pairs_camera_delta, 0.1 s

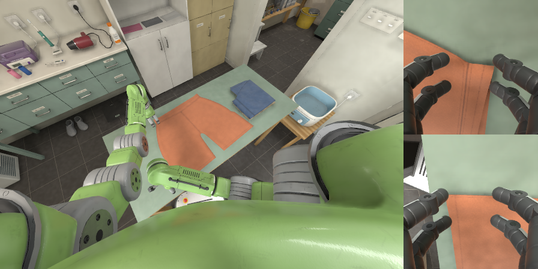R -156 249 712, 0 46 89, -63 -69 35, 48, tips 18 -32 147, 18 32 147, -18 32 147, -18 -32 147. L -323 -92 889, 0 45 89, -63 -69 35, 48, tips 18 32 147, 18 -32 147, -18 -32 147, -18 32 146. Base. Head -12 63. Camera 808, 0 -45 -89

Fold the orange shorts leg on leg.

R: position x=+0 y=+3 z=+6 rotation rx=-0.3 ry=-0.4 rz=+0.2 grip=+1 thumb thumb_x=+0 thumb_y=+0 thumb_z=+0 index index_x=+0 index_y=+0 index_z=+0 middle middle_x=+0 middle_y=+0 middle_z=+0 ring ring_x=+0 ring_y=+0 ring_z=+0 | L: position x=+0 y=+2 z=+5 rotation rx=-0.3 ry=-0.5 rz=+0.2 grip=+1 thumb thumb_x=+0 thumb_y=+0 thumb_z=+0 index index_x=+0 index_y=-1 index_z=+0 middle middle_x=+0 middle_y=-1 middle_z=+0 ring ring_x=+0 ring_y=+0 ring_z=+0 | base forward=+0 left=+0 turn_left=+0.0
